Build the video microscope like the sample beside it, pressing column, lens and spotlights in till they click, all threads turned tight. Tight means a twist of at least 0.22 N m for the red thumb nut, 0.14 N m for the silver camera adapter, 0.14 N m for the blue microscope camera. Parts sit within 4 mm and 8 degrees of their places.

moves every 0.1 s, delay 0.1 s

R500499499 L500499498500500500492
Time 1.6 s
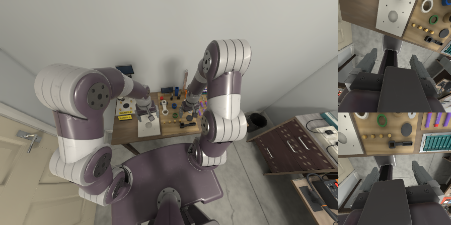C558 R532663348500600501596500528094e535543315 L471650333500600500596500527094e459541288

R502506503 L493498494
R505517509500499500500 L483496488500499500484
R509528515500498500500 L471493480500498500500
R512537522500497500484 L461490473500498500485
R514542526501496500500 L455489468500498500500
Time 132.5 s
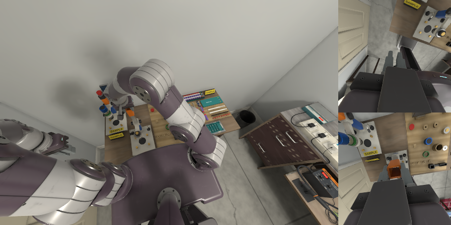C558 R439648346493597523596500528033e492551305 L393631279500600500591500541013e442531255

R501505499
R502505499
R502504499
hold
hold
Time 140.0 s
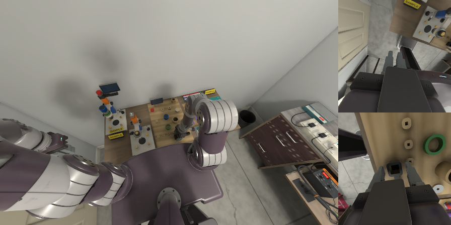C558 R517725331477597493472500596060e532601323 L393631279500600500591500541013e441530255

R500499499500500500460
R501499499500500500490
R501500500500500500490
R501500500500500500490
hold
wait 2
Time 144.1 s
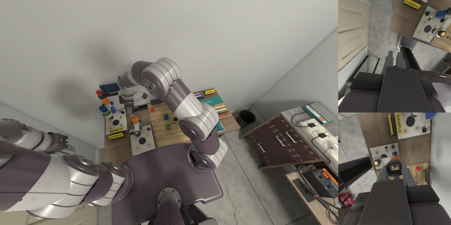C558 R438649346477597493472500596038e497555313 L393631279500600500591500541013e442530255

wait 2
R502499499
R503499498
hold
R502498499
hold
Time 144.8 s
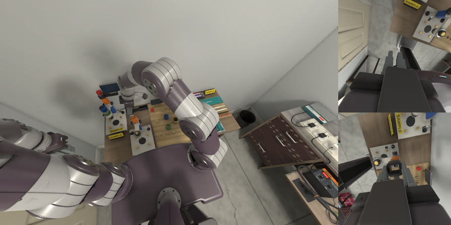C558 R439649346477597493472500596038e497555313 L393631279500600500591500541013e442530255

hold
R502500499
R503501499
R503502499500501500500
R502503499
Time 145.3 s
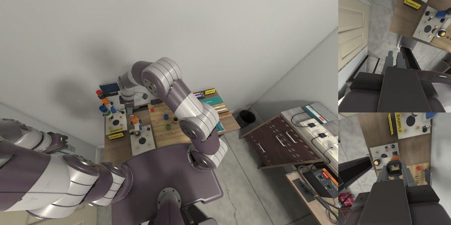C558 R439650346477597493472500596038e497555313 L393631279500600500591500541013e442530255

R502505499
R502505499
R502505499
R501505499
R501505499
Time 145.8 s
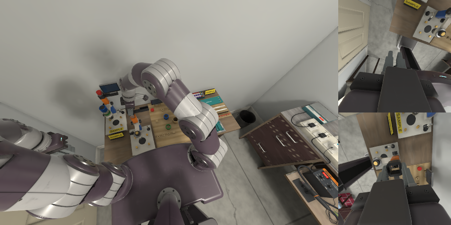C558 R439653346477597493472500596038e496556314 L393631279500600500591500541013e442530255

R501504499
R502504499
R502504500
R502505500
R501505499
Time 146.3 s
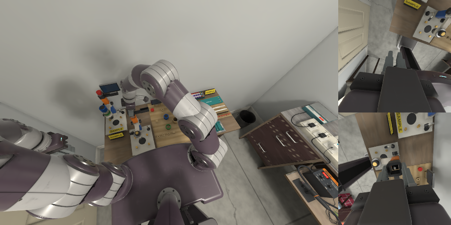C558 R439656346477597493473500596038e496558315 L393631279500600500591500541013e442530255

R501504499
hold
hold
hold
R502505499
R502511499
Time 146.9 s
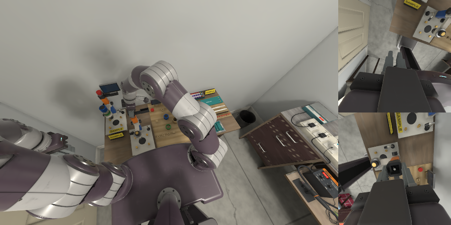C558 R439658346477597493473500596038e495559315 L393631279500600500591500541013e442530255

R502512499
R502509499501500500500
R502505499
hold
R502500499
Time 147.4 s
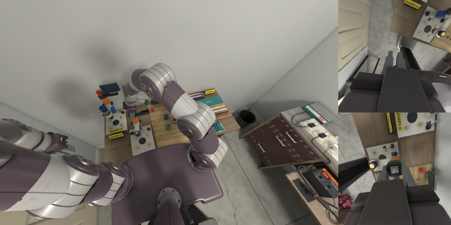C558 R439663346477597494472499596038e494561316 L393631279500600500591500541013e442530255

hold
R501500499500500500516
hold
hold
R502499500
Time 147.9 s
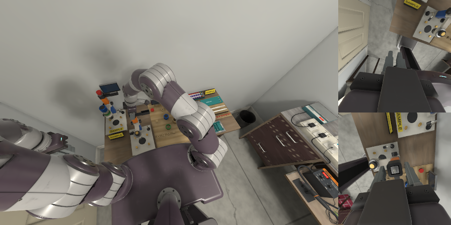C558 R439663346477597494472499596054e493561316 L393631279500600500591500541013e442530255

R503497500
R506486500
R510475501500500499500
R521470503500500498500
R532472504500500497500
R544482505501500497500
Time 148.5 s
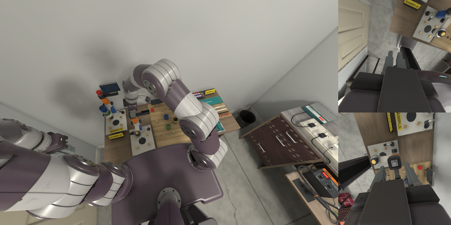C558 R443655347478597494472500596054e498556314 L393631279500600500591500541013e442530255

R552494506501500497500
R554507506501500496500
R553518505500500496500
R550527505501500496500
R546533504501500496512
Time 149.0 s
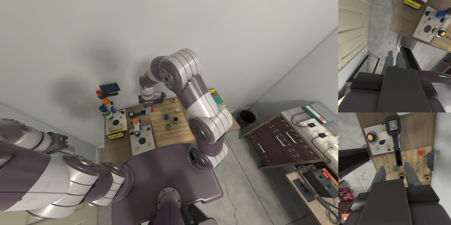C558 R468654350483598495473500596054e510549314 L393631279500600500591500541013e441530255

R541538504501500496500e504512521 Le500500499
R537543503501500496500
R532547503501500496500
R528549503502500496500
R524551502502500496500
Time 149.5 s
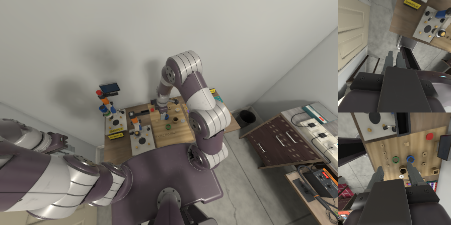C558 R488675353489599496472501596066e512557325 L393631279500600500591500541013e441530255

R521552501502500496500
R517553501502500496500
R513554501502500496500
R510554501502500496500
R507552500502500497500
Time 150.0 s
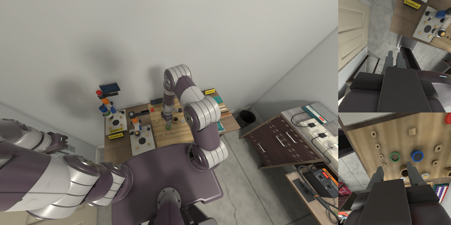C558 R498702354496600498472501596066e509578337 L393631279500600500591500541013e441530255

R505544499501500498500
R503533499
R501517499
R501505499501500500500
R501500499
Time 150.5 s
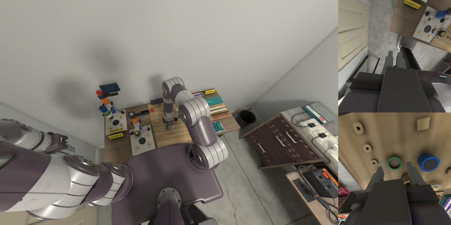C558 R500722354500600499472501596066e507596342 L393631279500600500591500541013e442530254

hold
R500501500
R499508500
R499516499
R499518498
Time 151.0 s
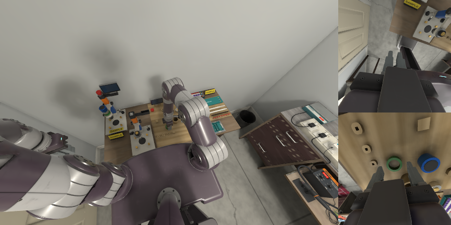C558 R499724355500600500472500596066e506598343 L393631279500600500591500541013e441530255

R500515499
R500508499
R501502499
R501500499
R501500499500500500460
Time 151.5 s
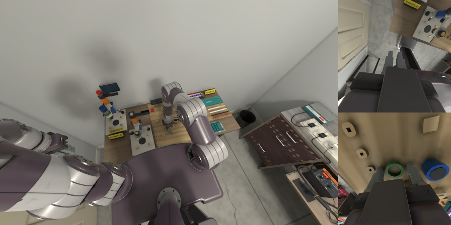C558 R499730354500600500472500596066e505604343 L393631279500600500591500541013e441530255

R501500499500500500460
R501500499500500500460
R501500499500500500490
R501500499500500500490
R501500499500500500490
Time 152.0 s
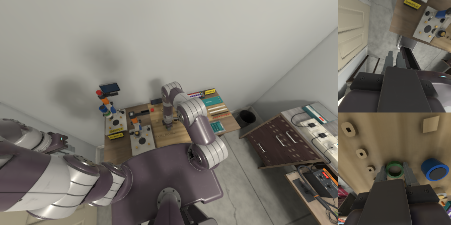C558 R499730354500600500472500596047e505604343 L393631279500600500591500541013e441530255

hold
hold
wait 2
R501485497
R499470494
R494459485
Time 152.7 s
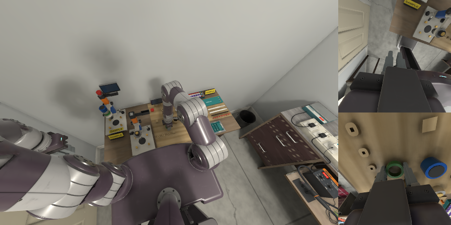C558 R499726354500600500472499596047e505602343 L393631279500600500591500541013e441530254

R488454476
R482454469
R477457467
R473459467500500500500
R469461468
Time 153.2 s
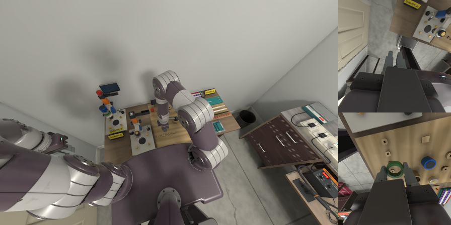C558 R490704340499600501472499596047e499580332 L393631279500600500591500541013e441530255

R465463471
R462465473500500500500
R458467475500500500500
R455468479
R452470484
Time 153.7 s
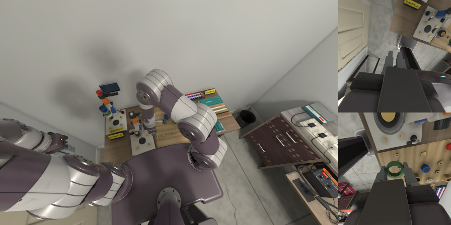C558 R470686326500600502472498596047e491564313 L393631279500600500591500541013e441530255

R451473488500500501500
R454480493
R461487498
R476499500
R489508500
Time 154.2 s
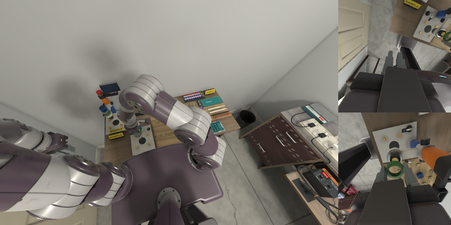C558 R448676322500600502472498596047e486561304 L393631279500600500591500541013e442530255

R497508500
R501503500
hold
hold
hold
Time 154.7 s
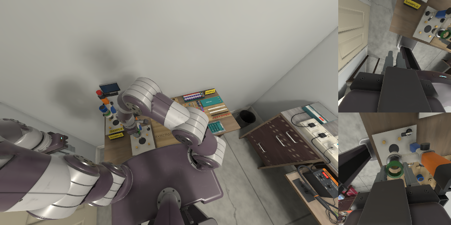C558 R446678322499600502472498596047e483564304 L393631279500600500591500541013e442530255

R500500499
R500502499
R501503499
R502504499
R502505499
R501505500
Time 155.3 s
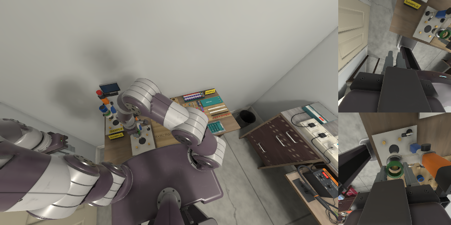C558 R446680322499600502472498596047e483565304 L393631279500600500591500541013e442530255

R501505500
R501505500
R501505499
R501505499
R502505500
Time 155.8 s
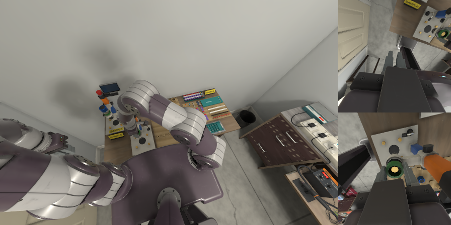C558 R446683322499600502472498596047e481567305 L393631279500600500591500541013e442530255

R502505500
R501505500
R501505500
R501505500
hold
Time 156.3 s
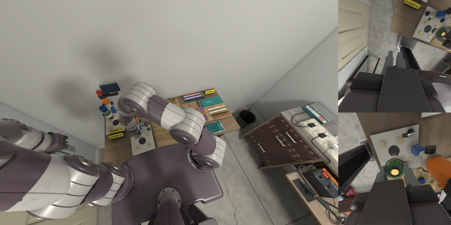C558 R446686322499600502472498596047e480569305 L393631279500600500591500541013e442530255

R501499500
R501499499
hold
hold
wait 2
R501499500500500500513
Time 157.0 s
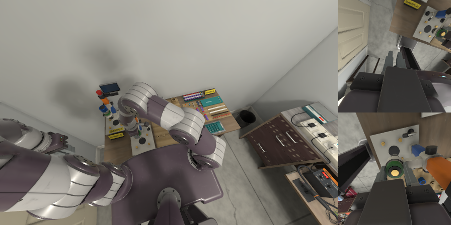C558 R446687322499600502472498596047e480570305 L393631279500600500591500541013e442530255

hold
hold
hold
hold
R502491499
R503479499
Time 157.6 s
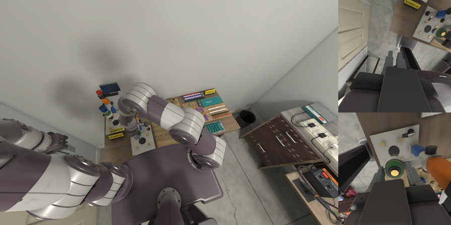C558 R446686322499600502472498596060e480570305 L393631279500600500591500541013e442530255

R512473503
R523476508
R536484515
R546492522499500500500
R550499528
